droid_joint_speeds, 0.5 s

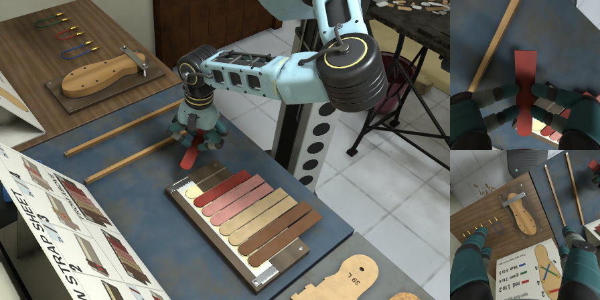R joints 111 16 -93 77 109 -97 -27, 489 -27 1149, 0 0 -100, 0 100 0, 112, tips 19 -66 131, 19 66 131, -19 66 131, -19 -66 131. L joints 77 82 -107 131 68 -69 23, 325 293 869, 1 -1 -100, -86 51 -1, 15, tips 18 16 108, 19 -15 108, -19 -16 108, -19 15 108. Torso joints 741. Base. Camera 475 974 1590, -21 -66 -72, -97 24 6

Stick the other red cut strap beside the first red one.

[0.00, 0.00, 0.00, -0.01, 0.00, 0.00, -0.01, 0.00, 0.000, 0.000, 0.000, 0.000, 0.000, 0.000, 0.000, 0.000, 0.000, 0.000, 0.000, 0.000, -0.14, 0.35, -0.04, -0.12, -0.02, 0.25, -1.30, 1.00, 0.000, 0.000, 0.000, 0.000, 0.000, 0.000, 0.000, 0.000, 0.000, 0.000, 0.000, 0.000, 0.000, 0.000, 0.000, 0.000]
